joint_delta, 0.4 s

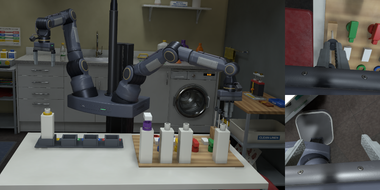R joints -2 -10 6 111 -19 83 11, 307 -258 357, 0 0 -100, 0 -100 0, 110. L joints 59 43 -40 43 28 78 -56, 218 787 194, 6 3 -100, 50 -86 0, 10. Torso joints 578. Base. Camera 1868 1034 635, -90 -38 -22, -40 91 5

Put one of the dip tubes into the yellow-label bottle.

L506477500449490566516490 B500500500
